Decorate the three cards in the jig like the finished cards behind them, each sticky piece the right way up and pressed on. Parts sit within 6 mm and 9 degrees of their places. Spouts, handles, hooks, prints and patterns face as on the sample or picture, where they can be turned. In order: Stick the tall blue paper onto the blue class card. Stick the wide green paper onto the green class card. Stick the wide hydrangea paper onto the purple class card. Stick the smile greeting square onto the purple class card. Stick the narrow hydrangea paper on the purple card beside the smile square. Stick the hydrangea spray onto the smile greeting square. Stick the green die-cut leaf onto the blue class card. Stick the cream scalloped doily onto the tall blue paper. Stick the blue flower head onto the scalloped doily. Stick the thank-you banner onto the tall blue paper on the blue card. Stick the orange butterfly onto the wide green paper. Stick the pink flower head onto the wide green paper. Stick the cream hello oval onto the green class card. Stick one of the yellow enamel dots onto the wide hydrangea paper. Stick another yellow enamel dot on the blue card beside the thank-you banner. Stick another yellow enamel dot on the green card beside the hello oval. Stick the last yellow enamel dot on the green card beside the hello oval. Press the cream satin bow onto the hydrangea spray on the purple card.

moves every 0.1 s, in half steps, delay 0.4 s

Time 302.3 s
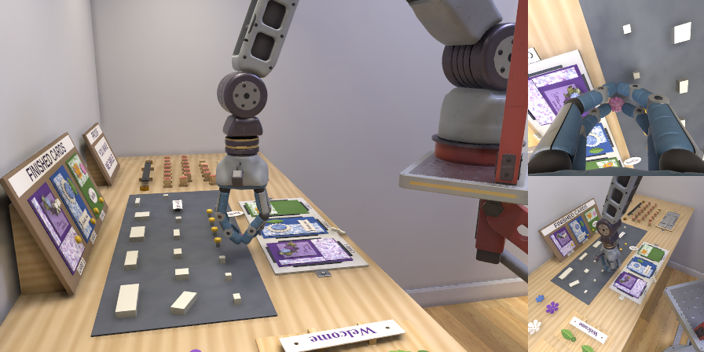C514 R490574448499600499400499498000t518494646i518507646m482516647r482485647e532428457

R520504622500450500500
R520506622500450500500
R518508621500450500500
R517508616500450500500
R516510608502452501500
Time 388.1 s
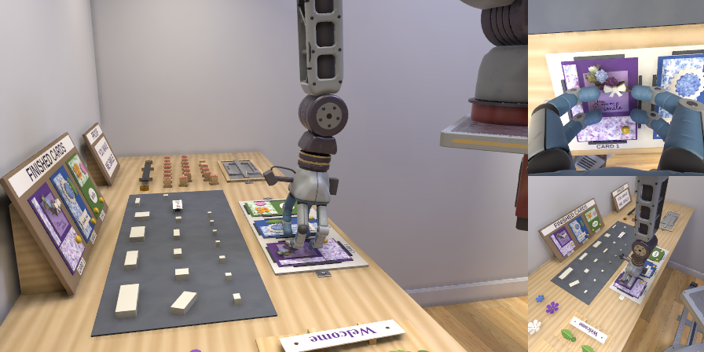C514 R517584453484599497482500598039t518473631i518527631m482528631r482472630e530428456

hold
Rr500500502
R500502500501500498500
R500500500501500489500
R500498500503500483500r500500502
R499498502502500488500
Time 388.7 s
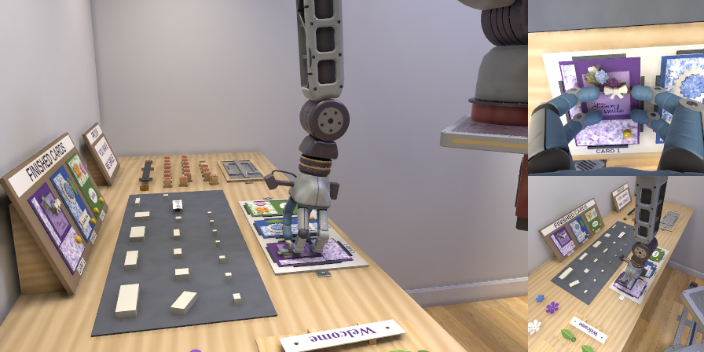C514 R517585453484599497482500598039t518473631i518527631m482528631r482473629e530429455

hold
R500500500501500498500r500500499
hold
hold
Rt500502500i500498500m500498500r500502500
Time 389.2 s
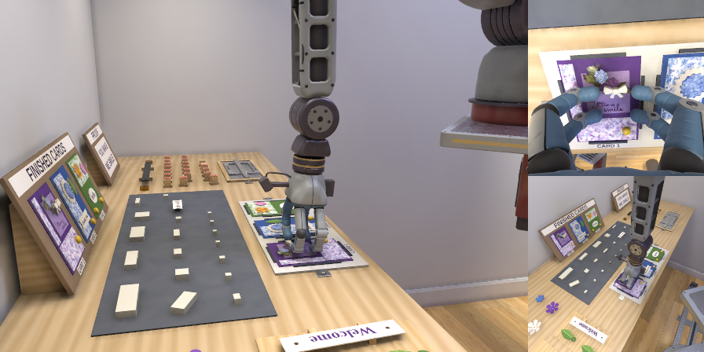C514 R517585453492600498482500598039t518473631i518527631m482528631r482473631e530429456

Rt500505500i500495500m500495500r500506500
Rt500508500i500492500m500492500r500509500
Rt500510500i500490500m500490500r500510500
Ri500495500m500495500r500505500
Rt500495500i500500499m500495500r500504500
Rt500498498i500495497m500498499r500502499
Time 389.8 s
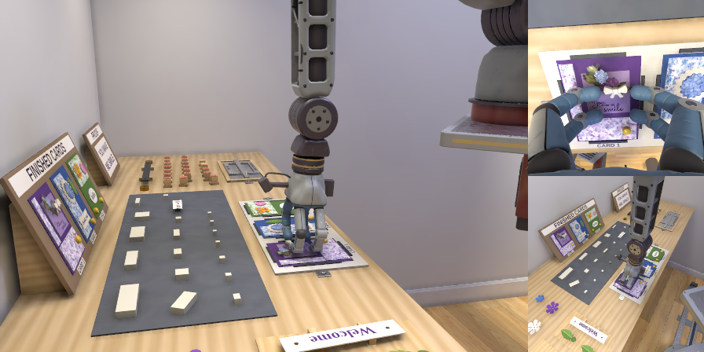C514 R517585453492600499482500598035t518475631i518525631m482526631r482475631e530429455

Rt500500498i500493497m500496498r500504498
Rt500504498i500492497m500495497r500505497
Rt500504499i500492498m500496498r500505498
Rt500504499
hold
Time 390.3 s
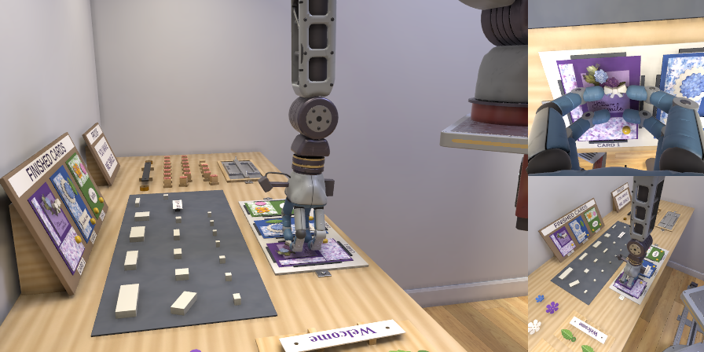C514 R517585453492600499482500598028t518477631i518521631m482516630r482484631e530429455

hold
R500502500499500506500
R500504500499500511500
R500504500498498512500
R500502500499498511500
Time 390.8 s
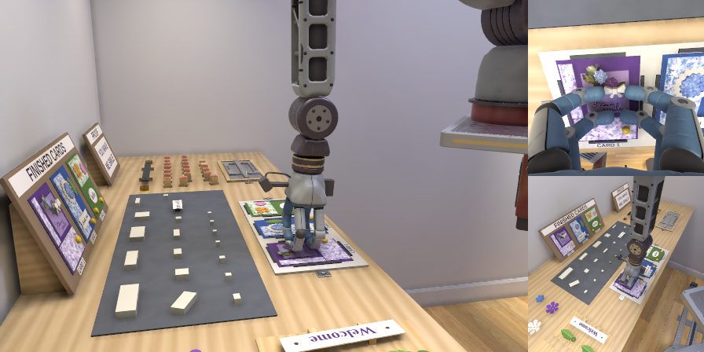C514 R517585453492600499483500598024t518479630i518519631m482512628r482490628e530429455

R500502500499500506500i500493497
Rm500499500
Rt500505499i500491497m500497500r500503500
Rt500506498i500490496m500496499r500504499
Rt500507498i500489496m500495499r500505499
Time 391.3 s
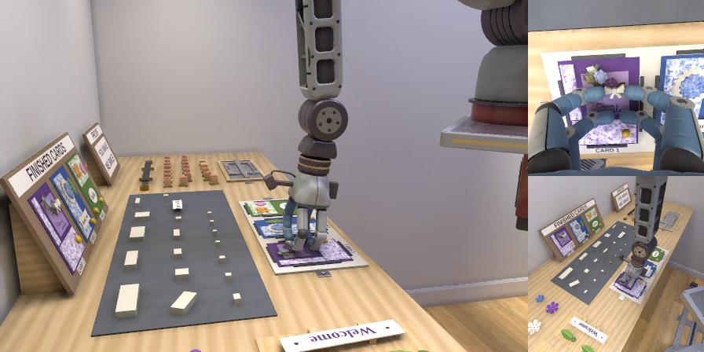C514 R517585453484599497482500598022t518479630i518518631m482512628r482490628e530429456

R500502500499500506500t500507498i500488495m500496499r500504499
R500504500499500511500t500506498i500490496m500498500r500501500
R501504503498500512500t500504499i500492497m500501501r500499501
R501502503499500511500t500503499i500494497m500502501r500497501
R499502502501500507500i500495497m500503501r500497501
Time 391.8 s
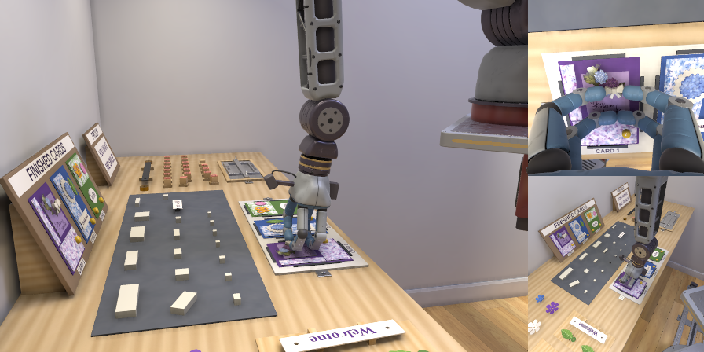C514 R517585453483599497482500598020t518480630i518516631m482508627r482494627e529429456

Rt500502499i500497498m500504502r500496502
R500502500
Ri500498499r500496503
R500502500499500502500t500501499m500504502
R500502500498500503500
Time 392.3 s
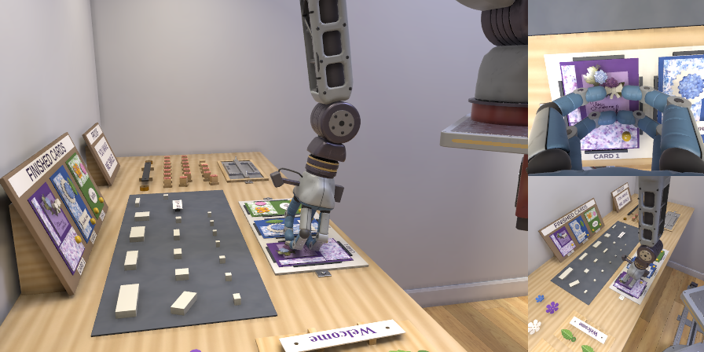C514 R517585453475597496482500598019t518481631i518515631m482509628r482493627e529431456

R500502500498500508500t500501500i500499499
R500502500499500511500
R500502500499500511500r500496502
Ri500499500
R500504500500500504500
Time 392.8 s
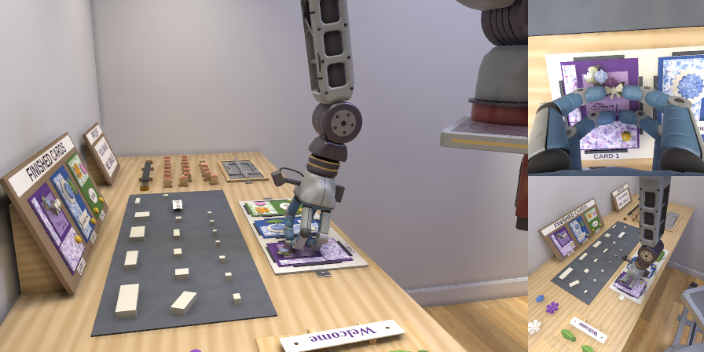C514 R517585453474596495482500598019t518480631i518515631m482511628r482491628e529431456

hold
hold
R500500500
hold
Rm500502502
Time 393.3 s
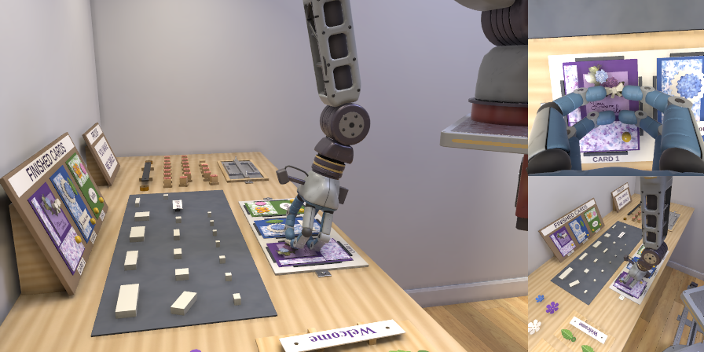C514 R517585453468594494482500598019t518481631i518516631m482511628r482491628e528432456

hold
R500500500
hold
hold
hold
R500500500
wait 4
R498504499501500494500t500501499i500499499
R497506501502500488500t500501500i500499500m500501500r500500501
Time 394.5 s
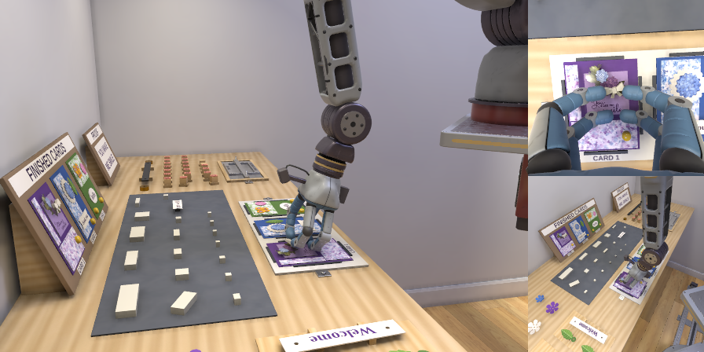C514 R517584453467594494482500598020t518480631i518516631m482512630r482488630e528432455

R497504501502500488500t500499500i500501500r500499500
R497502501501500489500
Rt500498500i500502500m500502500r500498500
Rt500498500i500502500r500498500
Rt500495500i500505500m500506501r500495501
Rt500494500i500507500m500511501r500489501
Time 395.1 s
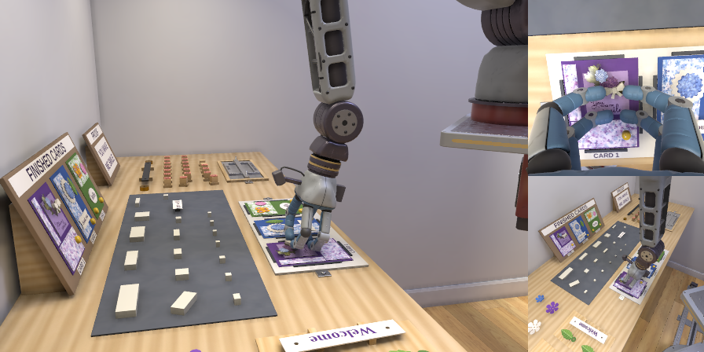C514 R517585454474596495482500598021t518480631i518517631m482513629r482488629e529430456

Rt500495499i500507499m500513501r500486501
Rt500499499m500512501r500486501
Rm500510501r500489501
Rm500505501r500492501
R500502500501500498500m500499500r500494502
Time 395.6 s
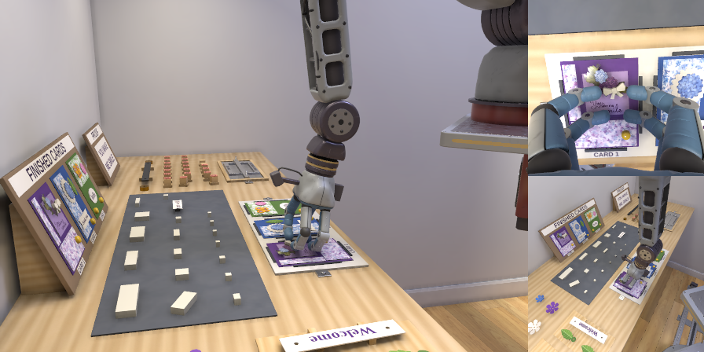C514 R517585454476597496482500598033t518474631i518523631m482520630r482481629e529430456

R500500500502500488500m500496500r500496502
R498498499503502479500r500498502
R497496498504502472500r500499502
R498494499505498471500r500503501
R497494501506488478500r500505500
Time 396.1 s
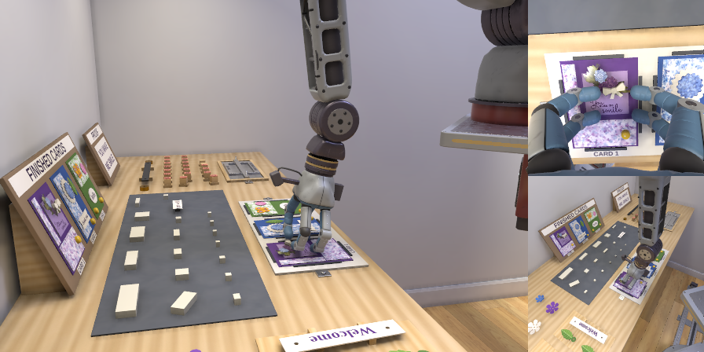C514 R517585454476597496482500598037t518473630i518526631m482530631r482471629e529430456

R496496502503476486500r500505499
R498502503501466494500
R498508503499462497500
R498508503498474499500
hold
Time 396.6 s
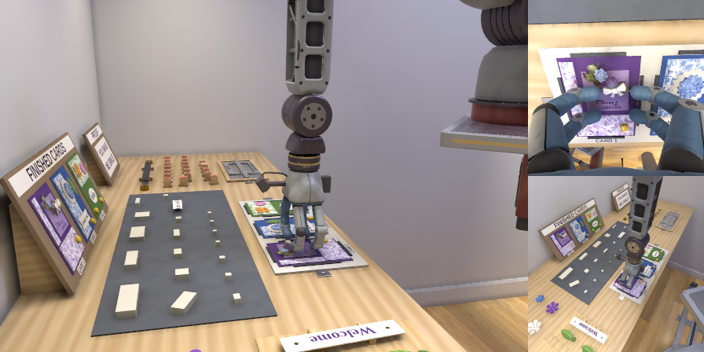C514 R517584454498600500477500597037t518473630i518526631m482526630r482472631e530428456

R500500500
hold
hold
Rt500501500i500498500m500498500r500502500
Rt500504500i500495500m500495500r500505500
